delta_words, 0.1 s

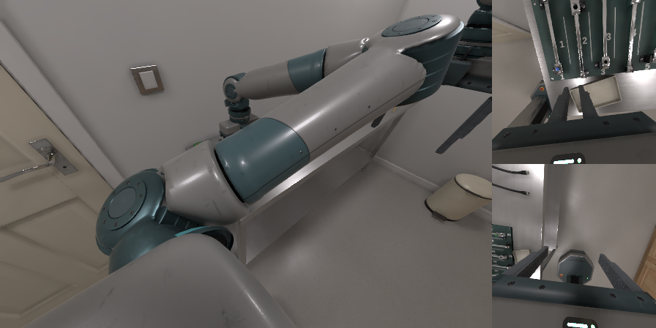R 395 224 345, 0 100 0, 59 0 -81, 128. L -22 420 464, -1 100 -7, 80 5 60, 24. Camera 517, 0 69 73, 100 0 0

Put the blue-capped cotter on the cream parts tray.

R right 0 tipaway 0 L left 30 up 2 away 9 tipaway 10 ccw 5 tipleft 7
